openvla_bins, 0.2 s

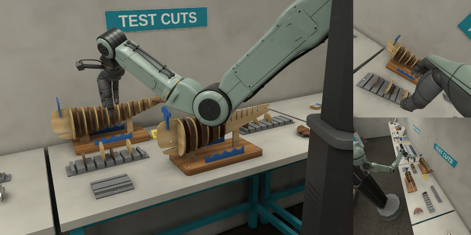R -234 -36 1057, 3 93 37, -33 -34 88, 84, tips 20 5 149, 27 108 150, 5 107 150, -16 108 146. Base. Camera 1307, -5 -95 -31

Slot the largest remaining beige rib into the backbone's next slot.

110 157 142 128 128 128 186 128 128 128 128 128 128 128 128 128 128 128 128 128 128 128
